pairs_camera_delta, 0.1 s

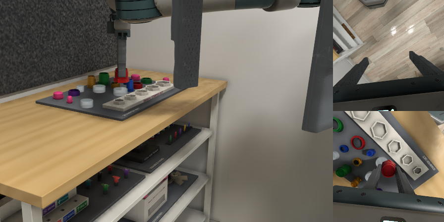R -146 -128 1212, -4 95 30, 16 30 -94, 42. L 62 -17 307, -3 95 30, 62 26 -74, 128. Base. Camera 341, 3 -95 -30

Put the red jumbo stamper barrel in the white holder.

R: position x=+57 y=-24 z=+50 rotation rx=-0.3 ry=+13.8 rz=+3.8 grip=-10 | L: position x=+0 y=+0 z=+0 rotation rx=+0.0 ry=+0.0 rz=+0.1 | base forward=+0 left=+0 turn_left=+0.0
